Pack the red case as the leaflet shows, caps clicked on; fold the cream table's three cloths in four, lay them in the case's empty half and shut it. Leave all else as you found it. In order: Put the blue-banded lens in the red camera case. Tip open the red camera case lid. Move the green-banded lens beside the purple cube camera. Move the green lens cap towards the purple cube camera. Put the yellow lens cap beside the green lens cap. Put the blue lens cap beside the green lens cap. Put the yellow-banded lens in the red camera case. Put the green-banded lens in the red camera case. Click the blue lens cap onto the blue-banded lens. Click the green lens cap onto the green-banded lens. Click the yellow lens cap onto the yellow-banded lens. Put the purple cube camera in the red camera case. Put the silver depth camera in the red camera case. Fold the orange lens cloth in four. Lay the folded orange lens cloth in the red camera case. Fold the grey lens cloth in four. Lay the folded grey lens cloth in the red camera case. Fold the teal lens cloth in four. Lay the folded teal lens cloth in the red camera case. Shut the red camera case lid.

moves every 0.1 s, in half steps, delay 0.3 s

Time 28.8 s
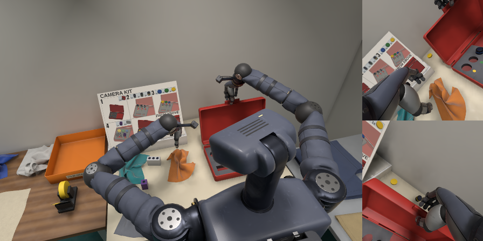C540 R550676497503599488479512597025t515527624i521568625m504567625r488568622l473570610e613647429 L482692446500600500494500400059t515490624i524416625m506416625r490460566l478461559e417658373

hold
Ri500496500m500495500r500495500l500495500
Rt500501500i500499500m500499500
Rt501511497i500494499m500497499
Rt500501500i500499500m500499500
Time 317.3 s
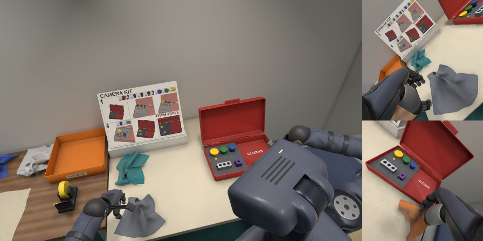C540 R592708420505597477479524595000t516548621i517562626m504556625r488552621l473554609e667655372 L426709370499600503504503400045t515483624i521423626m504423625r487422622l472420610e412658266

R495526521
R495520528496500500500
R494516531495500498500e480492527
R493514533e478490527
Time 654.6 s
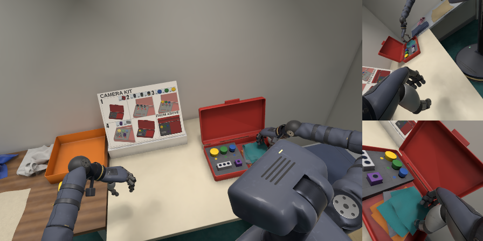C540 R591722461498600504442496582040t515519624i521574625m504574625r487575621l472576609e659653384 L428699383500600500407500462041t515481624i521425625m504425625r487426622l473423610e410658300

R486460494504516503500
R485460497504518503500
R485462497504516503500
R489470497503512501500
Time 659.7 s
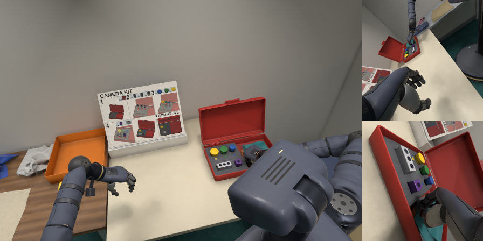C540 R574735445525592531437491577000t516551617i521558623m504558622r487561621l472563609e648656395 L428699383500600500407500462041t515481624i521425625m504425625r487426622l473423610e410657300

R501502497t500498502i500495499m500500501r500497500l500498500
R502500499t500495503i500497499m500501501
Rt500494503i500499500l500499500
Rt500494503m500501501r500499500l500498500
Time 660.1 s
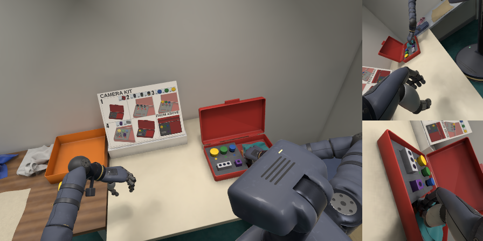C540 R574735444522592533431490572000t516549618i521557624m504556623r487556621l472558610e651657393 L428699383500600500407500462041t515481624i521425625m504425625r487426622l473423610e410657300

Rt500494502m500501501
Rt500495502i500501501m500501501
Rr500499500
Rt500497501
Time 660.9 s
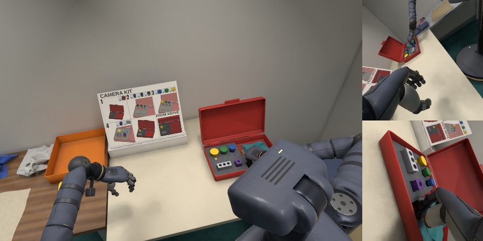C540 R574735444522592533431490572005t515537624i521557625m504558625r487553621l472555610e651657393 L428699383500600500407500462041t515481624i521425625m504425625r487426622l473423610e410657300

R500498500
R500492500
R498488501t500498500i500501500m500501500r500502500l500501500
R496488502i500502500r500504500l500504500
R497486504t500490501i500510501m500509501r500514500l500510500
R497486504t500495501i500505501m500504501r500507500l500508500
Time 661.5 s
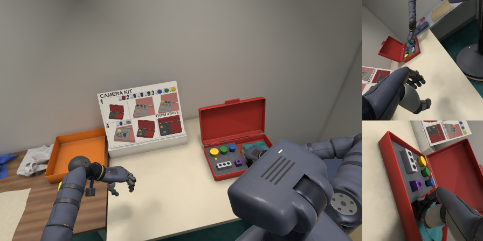C540 R574734444522592533431490572005t515537624i521557625m504558625r487553621l472555610e651656392 L428699383500600500407500462041t515481624i521425625m504425625r487426622l473423610e410657300

R497482504t500490500i500509500m500509500r501509500l500508500
R496478502t500494500r500507500l501508500e500486500 Le499500498
R496484502m500505500
R498494501
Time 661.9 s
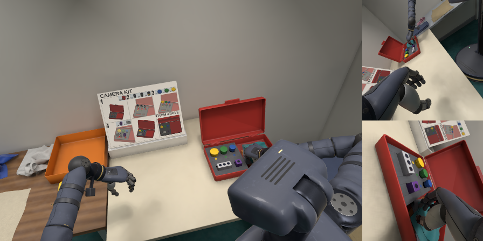C540 R574731445522592533431490572020t515529625i521565626m504564625r487563621l472565610e652655392 L428699383500600500407500462041t515481624i521425625m504425625r487426622l473423610e410657300

Rl500502500
hold
Rt500499500i500501500m500501500r500501500l500502500
R501494502496502505500
R500488504490504507500t500499500i500501500m500502500r500502500
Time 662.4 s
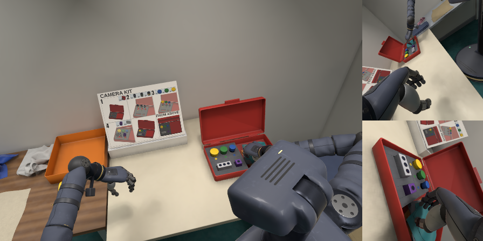C540 R573729445522592533431490572030t515524624i521569625m504569625r487570621l473572610e651654392 L428699383500600500407500462041t515481624i521425625m504425625r487426622l473423610e410657300

R501480506486508512500t500498500i500502500m500502500r500502500l500502500
R502476508481512515500l500501500
R502474508477512517500t500497500i500503500m500503500r500503500l500503500
R500474509478512519500t500498500i500501500m500501500r500501500l500501500
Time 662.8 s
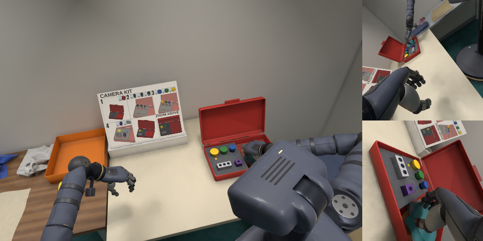C540 R573727445519594528433491574031t515524624i521570625m504571625r487571621l473573610e652653392 L428699383500600500407500462041t515481624i521425625m504425625r487426622l473423610e410657300

R500476509482510517500t500497500i500502500m500502500r500502500l500502500
R501484506488508511500
R501492502494504506500
R500496500
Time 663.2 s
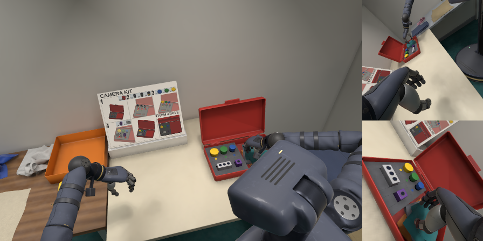C540 R573721447507599510442496581037t515521624i521573625m504573625r487574621l473575610e654651389 L428699383500600500407500462041t515481624i521425625m504425625r487426622l473423610e410657300

hold
hold
hold
Rt500498501i499503501m500499499
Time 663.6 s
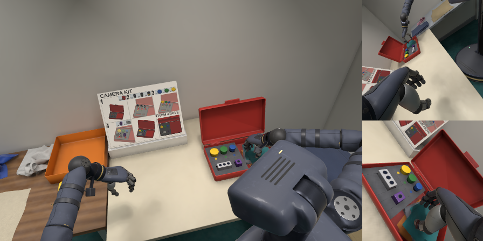C540 R573720447504600507443496582039t515519624i521574625m504574625r487575622l473576610e655651389 L428699383500600500407500462041t515481624i521425625m504425625r487426622l473423610e410657300

Rt500491502i498512502m500486491r501493497l500498499
Rt500480501i496521501m501474475r502474482l503481494
Rt500474498i495523498m502473458r502466462l506465476
Rt500478497i496520496m501484462r501476455l506467459
Rm501496479r501490467l502484461
Rm501499491r501499485l501497477
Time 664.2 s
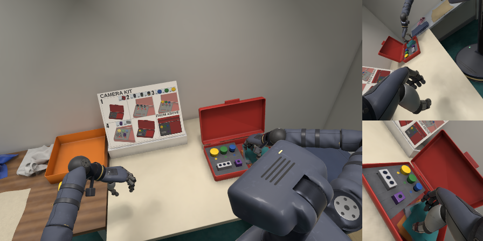C540 R573720447505600507443496582055t515501626i518594627m505548600r489549603l476555602e655651389 L428699383500600500407500462041t515481624i521425625m504425625r487426622l473423610e410657300

Ri500501500m500500495
Rr500501495l501500495
Rr500501496l500501497
Ri500499500l500500497
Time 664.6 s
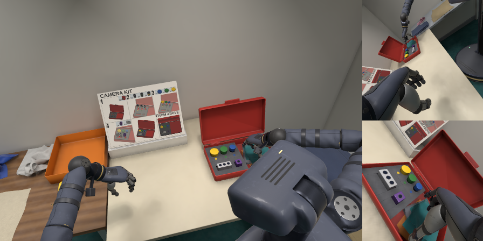C540 R573720447505600507443496582071t515488623i515606624m506543577r490539570l479539564e655651389 L428699383500600500407500462041t515481624i521425625m504425625r487426622l473423610e410657300

R500502500t501509503i500491503m500500499r500500498l500500498
R500504500497498499500t501502501i500498501m501500500r500500499l500500499
R500504500t500504501i499496501r500500501
R500504500500498500500t500504500i500497500m500500501r500500501l500500501
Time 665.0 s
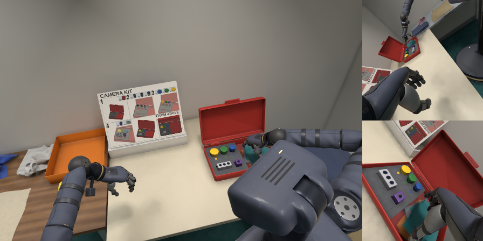C540 R573720447505600507443496582069t515489624i515603624m506544574r490540566l479539559e654651389 L428699383500600500407500462041t515481624i521425625m504425625r487426622l473423610e410657300

R500504500500496500500i500497500
R500504500t500504500i500500499
R500504500498498501500t500504500
R500504500498498501500t500504500i500498498
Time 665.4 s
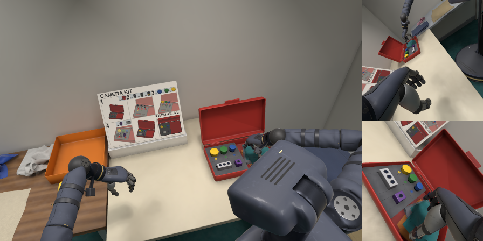C540 R573721447505600507442498581057t515496625i515594627m506543574r490540566l479539560e654651389 L428699383500600500407500462041t515481624i521425625m504425625r487426622l473423610e410657300

R502504499498496501500t500504500i500503499
R502504499t500504500i500508498
R500504500499498498500t500504500
R500504500499496498500i500505499
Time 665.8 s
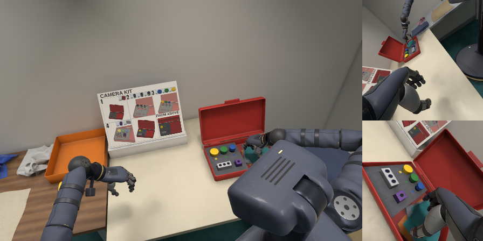C540 R573722447504600505440498580052t515501625i515592626m506544574r490540566l479539560e654651389 L428699383500600500407500462041t515481624i521425625m504425625r487426622l473423610e410657300

R500504500t500503500
R500504500498498501500t500503500
R500504500498498501500t500503500
R500506500500498500500t500503500
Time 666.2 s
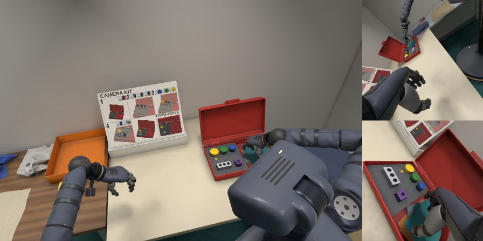C540 R573723447505600505438499579053t515505625i515602625m506544574r490540566l479539560e654651390 L428699383500600500407500462041t515481624i521425625m504425625r487426622l473423610e410657300

R499512498500498500500t499503500
R501516497t499505500i500499500
R502516499t500508500i500489503m500500498r500501498l500500499
R502516499t500500499i500498500m501500500r500501500l501500500
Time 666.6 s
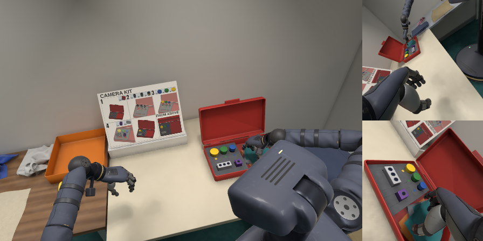C540 R573725447504600504437499578049t515508625i515602625m506544574r490540566l479539560e654651390 L428699383500600500407500462041t515481624i521425625m504425625r487426622l473423610e410657300

R501516497t500502500i500492500m501500500
R499518498t500502500m500500501r500500501
R499520498t500508500i500496498e496498505
R502518499t500502500i500494499
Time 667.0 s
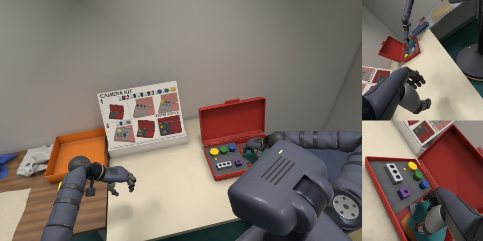C540 R573728446504600504437500577042t515512624i515595627m507543574r490541566l479539560e654652390 L428699383500600500407500462041t515481624i521425625m504425625r487426622l473423610e410657300

R500512500t500502500i500490500
R500508500t500501500i500488500
R500504500t500502500i500489500
Rt500502500i500495500
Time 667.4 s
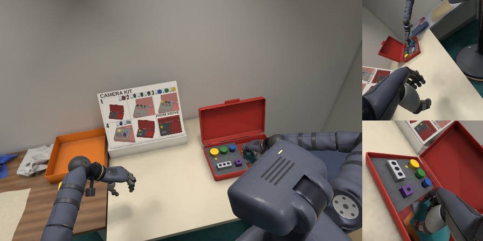C540 R573732446504600504437500578033t515517624i515587625m506544574r490541566l479539560e653652391 L428699383500600500407500462041t515481624i521425625m504425625r487426622l473423610e410657300

Rt500499500i500498500
Rt501509498i501490498m500500498r500500499l500500499
Rt500501500i500497500m500501500r500499500l499500500
Rt500508499i500492499m500500499r500500499l500500499
R501504497t499497501i499503501m500500501r500500501l500500501
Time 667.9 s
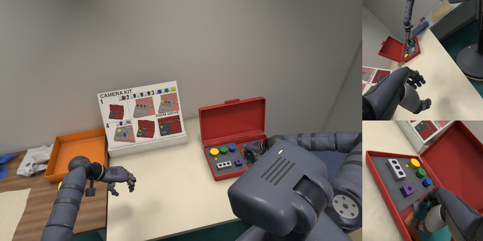C540 R573733446504600504437499577026t515518624i515576626m506544574r490541566l479539560e652653391 L428699383500600500407500462041t515481624i521425625m504425625r487426622l473423610e410657300

R501510497
R499512498
R500512500t500499500
R500510500
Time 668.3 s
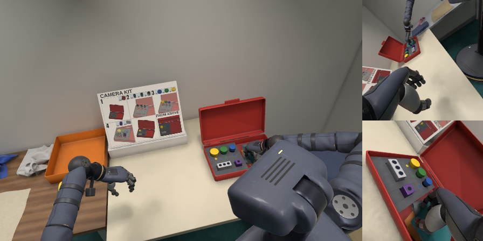C540 R573733446504600504437500577019t515523624i515571625m506544574r490540566l479539560e652653391 L428699383500600500407500462041t515481624i521425625m504425625r487426622l473423610e410657300

R500508500l500500499
R500504500
R500504500
hold
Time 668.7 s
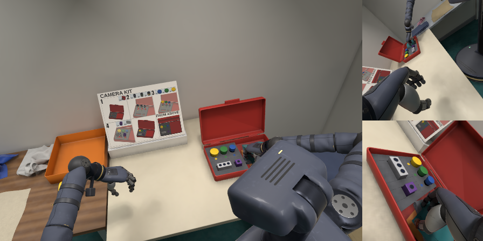C540 R573736446504600504437500577022t515521624i515573626m506544574r490540567l479539560e652654392 L428699383500600500407500462041t515481624i521425625m504425625r487426622l473423610e410657300

Ri500501500
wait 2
R502502499499502498500
R502502499496502497500t500501500i500499500
R501502497496498497500t501506499i501494499m500500499r500500499
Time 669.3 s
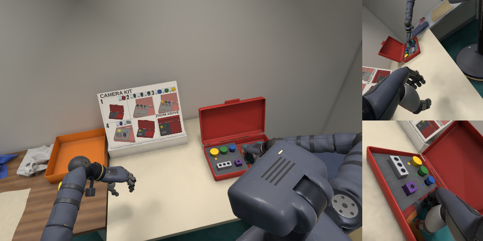C540 R573736446504600504437499577022t515521624i515573625m506544574r490540567l478539559e652654392 L428699383500600500407500462041t515481624i521425625m504425625r487426622l473423610e410657300

R501502497499494498500t501513498i501487498m500500497r500500497l501500498
R503502496499494498500t502522495i503477494
R503502496497492499500t503529490i504470489m500500497r500500497l501500497
R503502496498492501500t502521493i503478492m500500497r500500497
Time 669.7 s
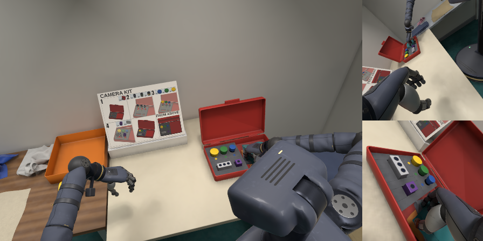C540 R573736446505600503437501578021t515522624i515573625m506544574r490540566l478539559e651654392 L428699383500600500407500462041t515481624i521425625m504425625r487426622l473423610e410657300

R503500496500492500500t501511496i502490496
R502500495500490500500t500505499i501495499m500500499r500500499
R500500496500490500500t499495502i499505502m500500502r500500502l500500502
R501500497t499488503i498512503m500499504l500500503
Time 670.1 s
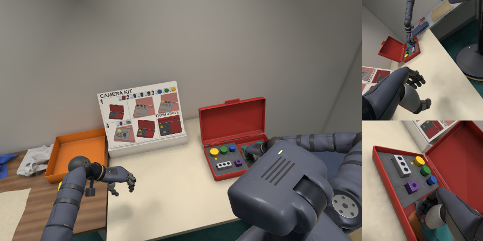C540 R574737445506600503432502574000t516540621i517554621m506544569r490540562l479539556e652653392 L428699383500600500407500462041t515481624i521425625m504425625r487426622l473423610e410657300

Rt499486503i498513503
Ri498512503m500500502r500500502l500500502
Rt500496501i499510502m500501502
Rr500500502
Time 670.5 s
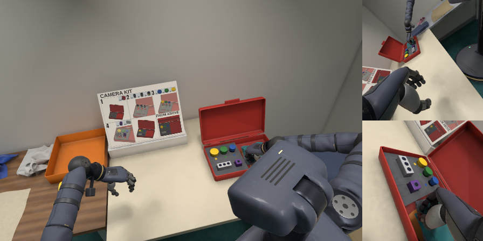C540 R574736444506600503429502570000t516536623i516557623m506543571r490540563l479539557e652653391 L428699383500600500407500462041t515481624i521425625m504425625r487426622l473423610e410657300

Ri499507501
Ri499505501
hold
Ri500503501
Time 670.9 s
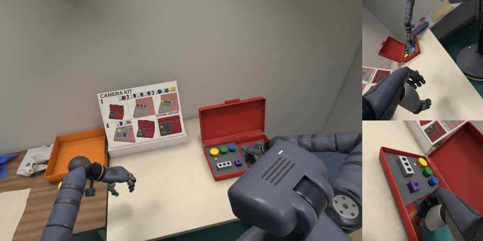C540 R574736444505600503429502570014t515526625i515568625m507544574r490540565l479539559e653653391 L428699383500600500407500462041t515481624i521425625m504425625r487426622l473423610e410657300

hold
R500500500i500501500
R500494500499500498500
R500490500
R498488501i499500500
R498490501500502500500t500496500i500502500
R497494504497508499500i500501500
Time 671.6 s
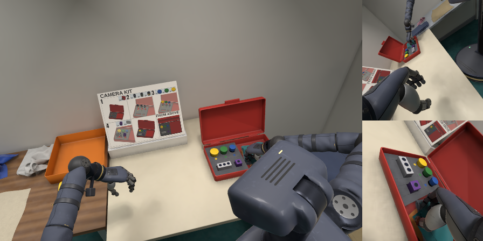C540 R574735444506600503429503570015t515526625i515570626m507544574r490540566l479539559e653653391 L428699383500600500407500462041t515481624i521425625m504425625r487426622l473423610e410657300

R497500504497510499500
R498506501
R499510498
R500512500
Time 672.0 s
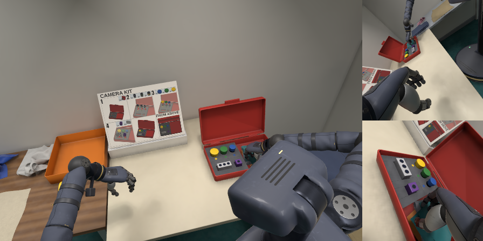C540 R573734445507600501432504573019t515523625i515571626m507544574r490540566l479539559e652653392 L428699383500600500407500462041t515481624i521425625m504425625r487426622l473423610e410657300

R500510500
R500508500
R500506500i500500499
hold
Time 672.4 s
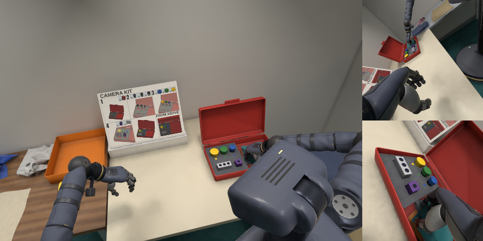C540 R573736444507600501432504573019t515522625i515571626m507544574r490540566l479539559e652653392 L428699383500600500407500462041t515481624i521425625m504425625r487426622l473423610e410657300

R502504499499500498500 L500500500
R502504499i500501500
hold
Rt500501500i500500501
R502504499499496498500
R502504499499494498500t501506499i501497500
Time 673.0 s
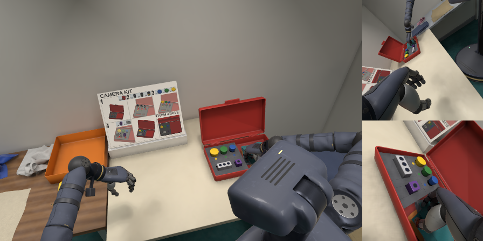C540 R573736445507600502432504573019t515523625i515571625m507544574r490540566l479539559e651653392 L428699383500600500407500462041t515481624i521425625m504425625r487426622l473423610e410657300

R502506499497494499500t501518495i502485496m500500497r500500498l500500498
R503506496497494499500t502529491i504474491r500500497
R503504496497492499500t502528489i504472489m500500497l501500497
R504502498499490498500t503522491i504478491m500500497r500500497
R502500499499490498500t502513495i503486495m500500497r500500497l501501497
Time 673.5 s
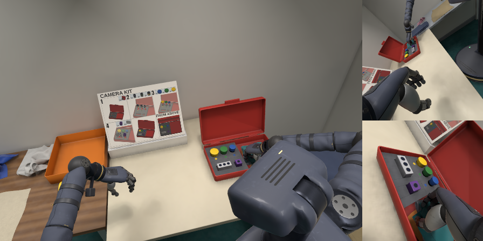C540 R573736445507600501429504571005t516534622i516564624m507544573r490540565l479539559e651653393 L428699383500600500407500462041t515481624i521425625m504425625r487426622l473423610e410657300

R502500499498490496500t503519491i504480491m500500497
R502502499496488497500t502518492i503481492m500500497r500500497l500500498
R500502500496486497500m500500497l500500498
R501502497498486496500t501516494i501483493m500500497r499500497l500500498
